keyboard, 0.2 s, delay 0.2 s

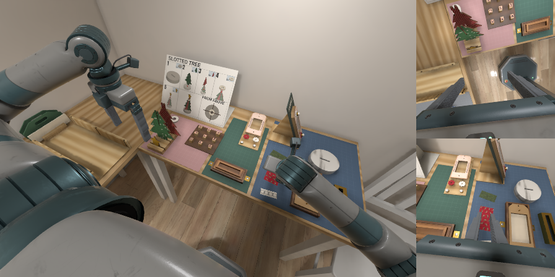R 280 578 345, 26 80 54, 89 2 -45, 24. L -257 407 389, 0 100 0, 86 0 -51, 128. Base. Camera 669, 0 76 65, 100 0 0

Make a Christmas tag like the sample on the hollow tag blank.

R> d1 f9 L> d1
